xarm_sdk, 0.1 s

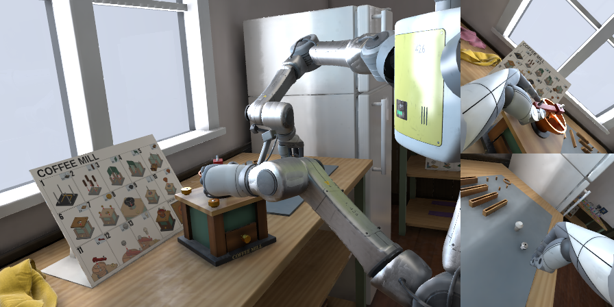R 326 -454 95, 0 0 -100, -50 -87 0, 0, tips 17 44 134, 18 57 135, 7 47 80, -11 43 71. L 546 -78 215, 5 -97 -24, -100 -5 0, 9, tips 16 -33 135, 17 -68 136, 7 -47 80, -11 -43 71. Base. Camera 514 845 473, 0 -97 -23, -100 2 -8
right.set_servo_cartesian([325.9, -454.5, 95.2, -179.8, 0.1, -29.8])
right.set_gripper_position(0)
right.move_thumb(17.4, 43.5, 134.3)
right.move_index(17.8, 56.5, 135.4)
right.move_middle(6.8, 47.3, 80.3)
right.move_ring(-10.7, 43.1, 71.3)
left.set_servo_cartesian([546.2, -78.4, 214.7, 180.0, -76.0, -87.1])
left.set_gripper_position(71)
left.move_thumb(15.6, -32.8, 134.7)
left.move_index(16.8, -68.3, 135.9)
left.move_middle(7.0, -46.9, 80.1)
left.move_ring(-10.6, -43.5, 71.4)
base.move(0.0, 0.0, 0.0)

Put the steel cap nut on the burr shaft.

right.set_servo_cartesian([325.4, -455.6, 94.6, -179.9, -0.3, -30.1])
right.set_gripper_position(5)
right.move_thumb(17.3, 47.3, 132.9)
right.move_index(18.8, 52.6, 134.5)
right.move_middle(6.8, 47.3, 77.4)
right.move_ring(-10.7, 43.1, 68.4)
left.set_servo_cartesian([546.3, -78.4, 214.7, 179.9, -76.0, -87.0])
left.set_gripper_position(68)
left.move_thumb(15.8, -32.8, 134.7)
left.move_index(16.9, -68.3, 135.8)
left.move_middle(6.8, -47.0, 79.6)
left.move_ring(-10.6, -43.5, 71.5)
